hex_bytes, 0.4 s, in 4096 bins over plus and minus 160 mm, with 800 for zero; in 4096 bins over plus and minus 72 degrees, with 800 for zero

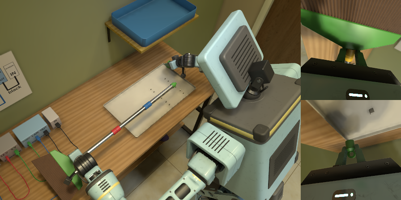R 196 1215 1168, -44 71 56, -79 -1 -61, 26. L -257 1121 455, -35 84 41, -60 -54 59, 26. Base. Camera 1285, 5 81 58, 100 -6 0

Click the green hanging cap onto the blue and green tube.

8D385E5CC6B2856A1EFFF800800800800800800FFF800800800
